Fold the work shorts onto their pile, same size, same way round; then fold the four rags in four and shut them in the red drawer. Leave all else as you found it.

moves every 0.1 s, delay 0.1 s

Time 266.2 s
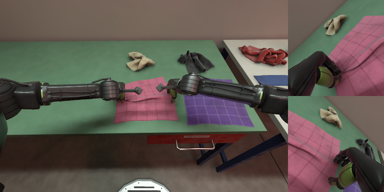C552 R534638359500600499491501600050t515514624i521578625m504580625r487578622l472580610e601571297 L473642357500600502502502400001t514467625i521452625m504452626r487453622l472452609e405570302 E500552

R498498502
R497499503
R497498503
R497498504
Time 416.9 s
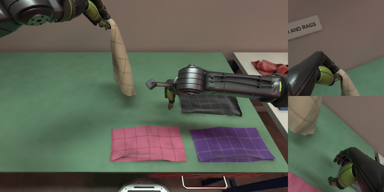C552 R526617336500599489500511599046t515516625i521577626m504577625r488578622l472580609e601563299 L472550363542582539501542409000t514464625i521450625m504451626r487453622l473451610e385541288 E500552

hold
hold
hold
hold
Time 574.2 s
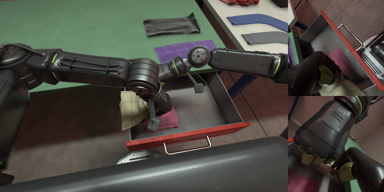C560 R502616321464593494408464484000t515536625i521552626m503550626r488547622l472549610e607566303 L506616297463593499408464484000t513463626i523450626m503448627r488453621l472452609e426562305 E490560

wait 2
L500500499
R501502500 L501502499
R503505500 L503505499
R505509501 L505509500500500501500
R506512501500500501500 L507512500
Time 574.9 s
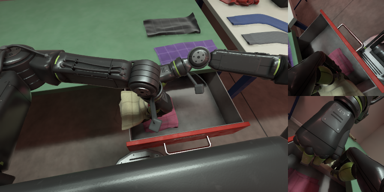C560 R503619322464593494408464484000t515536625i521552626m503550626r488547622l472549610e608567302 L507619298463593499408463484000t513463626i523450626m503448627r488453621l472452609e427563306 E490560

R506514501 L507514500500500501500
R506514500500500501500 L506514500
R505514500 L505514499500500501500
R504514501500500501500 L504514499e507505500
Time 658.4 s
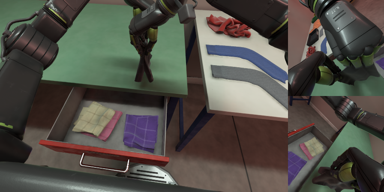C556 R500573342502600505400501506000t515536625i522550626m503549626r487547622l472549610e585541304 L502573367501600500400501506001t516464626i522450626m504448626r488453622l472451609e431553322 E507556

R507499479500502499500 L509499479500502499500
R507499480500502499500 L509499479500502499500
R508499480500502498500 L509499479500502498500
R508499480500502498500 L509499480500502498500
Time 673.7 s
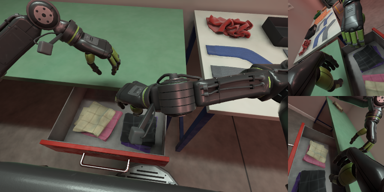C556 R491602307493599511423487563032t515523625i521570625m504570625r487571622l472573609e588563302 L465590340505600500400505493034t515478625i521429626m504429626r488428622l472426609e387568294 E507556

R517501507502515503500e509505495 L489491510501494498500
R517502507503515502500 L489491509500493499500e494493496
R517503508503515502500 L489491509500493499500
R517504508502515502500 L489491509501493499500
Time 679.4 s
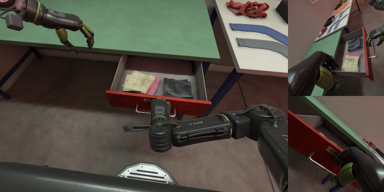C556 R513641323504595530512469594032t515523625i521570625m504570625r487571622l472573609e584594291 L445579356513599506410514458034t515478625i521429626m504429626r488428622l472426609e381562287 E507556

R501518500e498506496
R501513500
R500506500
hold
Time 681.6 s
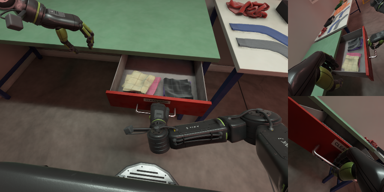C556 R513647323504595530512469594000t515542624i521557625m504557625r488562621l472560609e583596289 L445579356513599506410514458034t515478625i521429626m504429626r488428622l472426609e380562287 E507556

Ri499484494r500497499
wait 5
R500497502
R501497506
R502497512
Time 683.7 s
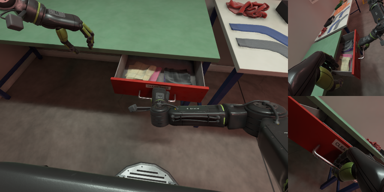C556 R515647345504595530511470595000t515542623i520554625m504554624r488559621l472558609e584590293 L445579356513599506410514458034t515478625i521429626m504429626r488428622l472426609e380562287 E507556

R503496520e498493505
R503496520e498493506
R503497519e498494505
R503497519
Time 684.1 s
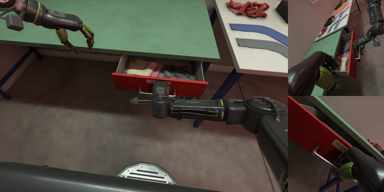C556 R516647353504595530511470595000t515542623i520554625m504554624r488558620l472558609e583588295 L445579356513599506410514458034t515478625i521429626m504429626r488428622l472426609e380562287 E507556

R503497519
R503497520
R503497519
R503496519
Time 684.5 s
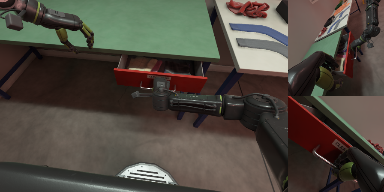C556 R517647361504595530511470595000t514542623i520554625m504554624r488558620l472558609e581587296 L445579356513599506410514458034t515478625i521429626m504429626r488428622l472426609e380562287 E507556

R503497519
R503497520
R503497519i500488495m500499499l500497499e494494505
R503497519
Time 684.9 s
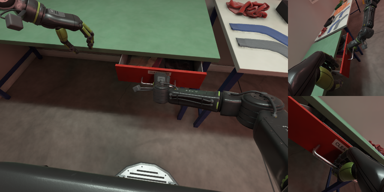C556 R518647369504595530512470595000t514542623i520554625m504553624r488558620l472559609e579585298 L445579356513599506410514458034t515478625i521429626m504429626r488428622l472426609e380562287 E507556

R503497519
R503497519
R503497519
R503497519
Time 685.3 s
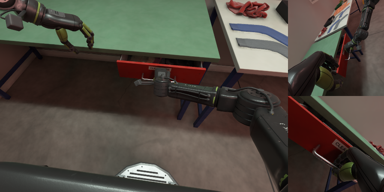C556 R519647377504595530511470595000t515542623i520554625m504554624r488558620l471558609e576584300 L445579356513599506410514458034t515478625i521429626m504429626r488428622l472426609e380562287 E507556

R503497518
R502497515
R502497511
R501497506
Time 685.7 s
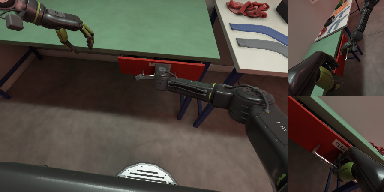C556 R520647384504595530512470595000t515542623i520554625m504554624r488558620l471558609e573584301 L445579356513599506410514458034t515478625i521429626m504429626r488428622l472426609e380562287 E507556

hold
hold
R501497502
R501497504
R501497505500500500500t504523489m500499500r500497499l501497500
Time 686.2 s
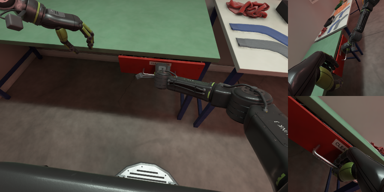C556 R520647385504595530512469594000t515542623i520554625m504554624r488558620l471558609e572584301 L445579356513599506410514458034t515478625i521429626m504429626r488428622l472426609e380562287 E507556

R501497506
R501497506
R501497506e495496503
R501497505
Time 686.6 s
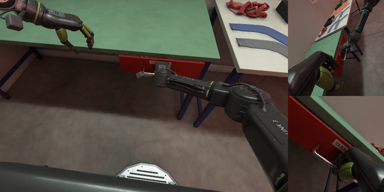C556 R521647387504595530511470595000t515542623i520554625m504554624r487558620l472558609e571583301 L445579356513599506410514458034t515478625i521429626m504429626r488428622l472426609e380562287 E507556

R501497504t504523490i500489496l501496499
hold
hold
R500498501
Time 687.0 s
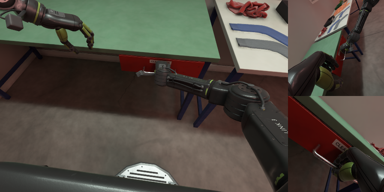C556 R521647388504595530511470595000t515542623i521554625m504554624r487557620l472558609e570582302 L445579356513599506410514458034t515478625i521429626m504429626r488428622l472426609e380562287 E507556

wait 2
R500498501
R500498502
R500498503r501497499
R500498503
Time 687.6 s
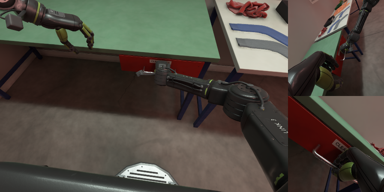C556 R521647389504595530511469595000t515542623i521554625m504554624r487557620l472558609e570582302 L445579356513599506410514458034t515478625i521429626m504429626r488428622l472426609e380562287 E507556

hold
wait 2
R500498501l502496499
R500498502t504523489
R500498503
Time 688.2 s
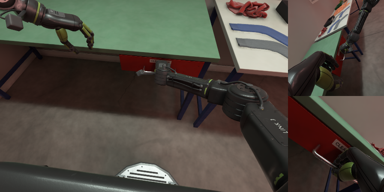C556 R521647390504595530511469595000t515542623i521553625m504554624r488557620l472558609e569582302 L445579356513599506410514458034t515478625i521429626m504429626r488428622l472426609e380562287 E507556

R500498503
Ri499491496m500496498l501497499
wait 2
R500497503m500498499
R501497504
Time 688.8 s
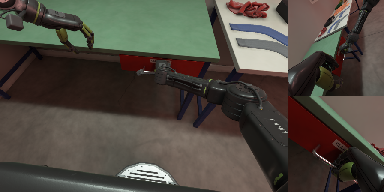C556 R521647390504595530511469595000t515541623i521552624m504552623r488556620l472557609e569582302 L445579356513599506410514458034t515478625i521429626m504429626r488428622l472426609e380562287 E507556

R501497504
R501497505i500493497m500499499
Rt505524489
Ri499490495m500499499r500501501l501498500
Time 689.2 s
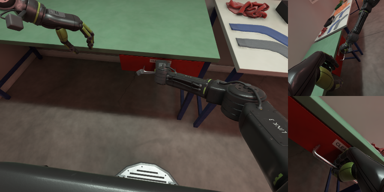C556 R521647391504595530511470595000t515541623i521551624m504551623r488555619l472557609e568583303 L445579356513599506410514458034t515478625i521429626m504429626r488428622l472426609e380562287 E507556

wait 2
R501495503t502512496i500495498l500499499
R501495502t501500500i501500500r500499499l500500499
R501495501t500498500i501503500m500503500r500501499l500502500
R501496499t500497499i501505500m500505500r500504500l500503500
Rt501491499i500512501m500512501r500512501l500509501
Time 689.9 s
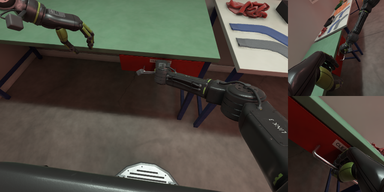C556 R521647391504595530511469595000t514537624i521551623m504551622r488555620l472557608e568583302 L445579356513599506410514458034t515478625i521429626m504429626r488428622l472426609e381562287 E507556

R501497498t501485500i500516502m500516503r500510501l500514500
R501497498i500514502m500518504r499510501l500511500
Rt500493501m500518504l500508500
R502498501m500517502
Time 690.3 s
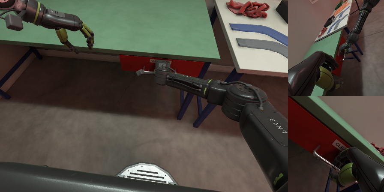C556 R521647390504595531512469594027t515523624i521568625m504562624r488568621l472571609e569583302 L445579356513599506410514458034t515478625i521429626m504429626r488428622l472426609e380562287 E507556

R502497501m500516501r500502501
R502496501i500501500m500515501l501500500
Rm500514501
Rm500513501
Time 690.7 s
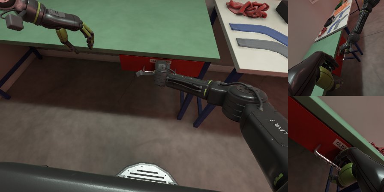C556 R520647389504595531512469594032t515523624i521570625m504570625r487571622l472573609e569583302 L445579356513599506410514458034t515478625i521429626m504429626r488428622l472426609e381562287 E507556

hold
hold
R502495500
R502493498
R502491498m500507501
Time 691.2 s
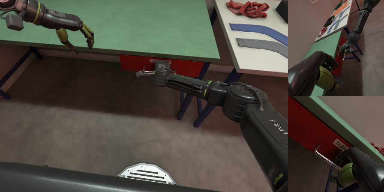C556 R520647388504595531512469594035t515523624i521570625m504576626r487571622l473573609e570583302 L446579356513599506410514458034t515478625i521429626m504429626r488428622l472426609e381562287 E507556

R502489498m500504500
R501486498m500501500
R501485498m500498500
R501486498m500496500e505491502
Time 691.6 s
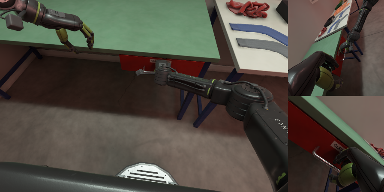C556 R520643387504595531512469594037t515523624i521570625m504579626r487571622l473573609e572582302 L446579356513599506410514458034t515478625i521429626m504429626r488428622l472426609e380562287 E507556

R501488497m500494500e504491503
R501490497m500494499
R500492497m500495499
hold
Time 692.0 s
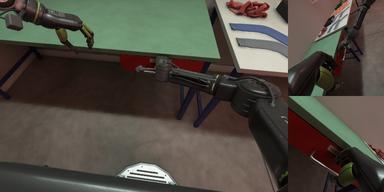C556 R521638387504595530512469594033t515523624i521570625m504573625r487571622l473573609e574578303 L445579356513599506410514458034t515478625i521429626m504429626r488428622l472426609e380562287 E507556

hold
hold
R501494493t500488500i500512500m500512500r500511500l500512500 Lt500511500i500489500m500489500r500489500l500489500
R501488487t500476500i500524500m500520501r500518501l499523497 Lt500522500i500477500m500477500r500482501l500479498
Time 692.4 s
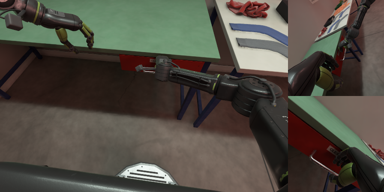C556 R521637386504595530512470595033t515523624i521570625m504571625r487571622l473573609e575578302 L445579356513599506410514458035t515478625i521429626m504429626r488428622l472426609e380562287 E507556

R503482481501500501500t500470499i500533499m500529501r500533500l498529493 Lt501528500i500471500m500467500r500469500l499473494
R504479477t500477499r500524500l499520493 Lt501522499i500478499r500477500l500480493
R507479476500498500500t500485498m500516499r500516498 Lt500515498m500486499r500485498l500490495
R509480476499495500500m500508499r500506499e524485495 Li500495498r500494499
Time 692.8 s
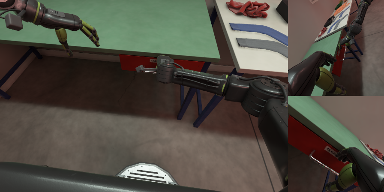C556 R521631379503595531512469594091t515494624i521603625m504598626r487601623l471602604e581576301 L446579356513599506410514458092t516505625i521399626m504398626r487399623l472399604e380562287 E507556

R513480477499494500500e528484492 Li500497499
R517480478499493499500
R520481478498493499500
R521481478498493500500
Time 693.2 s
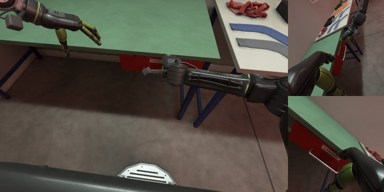C556 R527623369501595530504470595096t515488623i521605624m504606625r487607622l471604602e593570297 L445579356513599506410514458096t515512623i521394624m504394625r487393622l472397603e380562287 E507556

R522482478499492500500
R523482479499492500500
R523483480498493500500
R523484480498493500500e526481478
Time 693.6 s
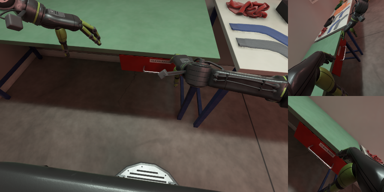C556 R537614359498596528492472596096t515488623i521605624m504606625r487607622l471604602e610563287 L445579356513599506410514458096t515512623i521394624m504394625r487393622l472397603e380562287 E507556

R523485480498493499500
R524485481498493499500
R525486481498493500500
R525486481498493500500
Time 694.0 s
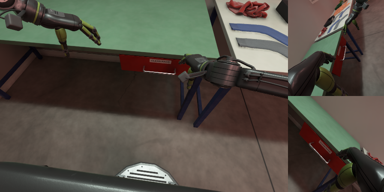C556 R545609351496597525483475595096t515488623i521605624m504606625r487607622l471604602e618557278 L445579356513599506410514458096t515512623i521394624m504394625r487393622l472397603e380562287 E507556

R526487481498494499500
R526487483498494499500
R521490486498495499500 L500499499
R515493490498496500500
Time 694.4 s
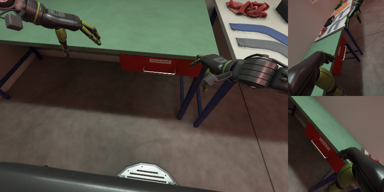C556 R556603343494597522473478594096t515488623i521605624m504606625r487607622l471604602e627552265 L445579356513599506410514458096t515512623i521394624m504394625r487393622l472397603e380562287 E507556

R508497494
R503499498500499500500
hold
R500499499
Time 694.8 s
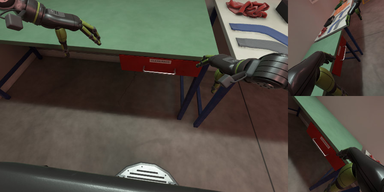C556 R560602341493598520470479593096t515488623i521605624m504606625r487607622l471604602e629551259 L445579356513599506410514458096t515512623i521394624m504394625r487393622l472397603e380562287 E507556

hold
hold
hold
L499498499
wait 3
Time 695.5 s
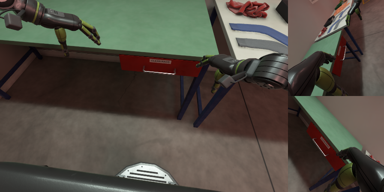C556 R560602341493598520470479593096t515488623i521605624m504606625r487607622l471604602e629551259 L445579356513599506410514458096t515512623i521394624m504394625r487393622l472397603e380562287 E507556

E509492
E532469
E564438
E594409
E609394
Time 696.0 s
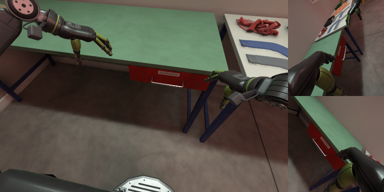C550 R572603331495598521480479596096t515488623i521605624m504606625r487607622l471604602e631553243 L459580360513599504406514469096t515512623i521394624m504394625r487393622l472397603e387564299 E513549

E606398
E583420
E550452
hold
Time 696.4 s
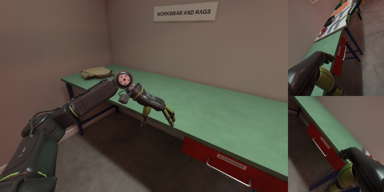C525 R608612287505598521524479595096t515488623i521605624m504606625r487607622l471604602e623562181 L519589361514599498402514512096t515512623i521394624m504394625r487393622l472397603e427573337 E539525

hold
hold
hold
hold
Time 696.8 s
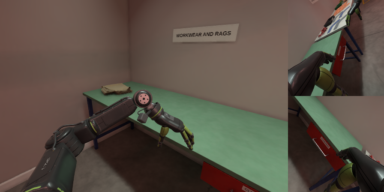C520 R612614277506598520531479593096t515488623i521605624m504606625r487607622l471604602e619563171 L529591359513599497403514520096t515512623i521394624m504394625r487393622l472397603e436575342 E544520

hold
hold
hold
hold
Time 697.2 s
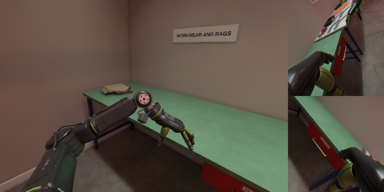C520 R612614277506598520531479593096t515488623i521605624m504606625r487607622l471604602e619563171 L529591359513599497403514520096t515512623i521394624m504394625r487393622l472397603e436575342 E544520

hold
hold
hold
hold
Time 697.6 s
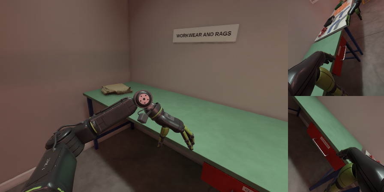C520 R612614277506598520531479593096t515488623i521605624m504606625r487607622l471604602e619563171 L529591359514599497403514520096t515512623i521394624m504394625r487393622l472397603e436575342 E544520

done
